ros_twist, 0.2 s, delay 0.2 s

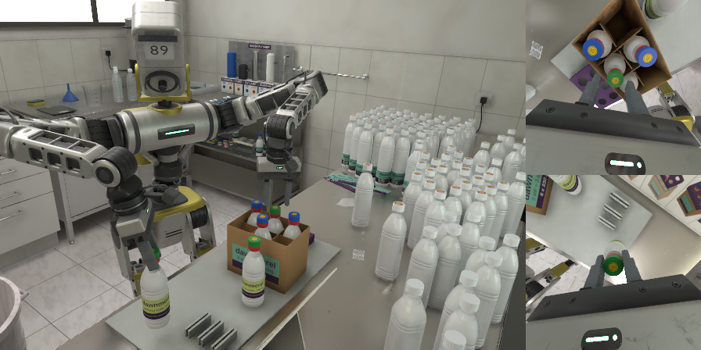R 479 -244 219, 12 22 -97, 87 -50 -1, 31. L 412 139 215, 1 0 -100, -53 -85 0, 44. Base. Camera 1136 -493 687, -72 58 -38, 62 79 3

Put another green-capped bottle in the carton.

right_twist: {linear: {x: 0.002, y: 0.093, z: 0.210}, angular: {x: 0.00, y: 0.00, z: 0.00}}
right_gripper: {position: 0.000}
left_twist: {linear: {x: -0.011, y: 0.081, z: 0.002}, angular: {x: -0.13, y: -0.04, z: -0.72}}
left_gripper: {position: 0.044}
cmd_vel: {linear: {x: 0.000, y: 0.000}, angular: {z: 0.00}}
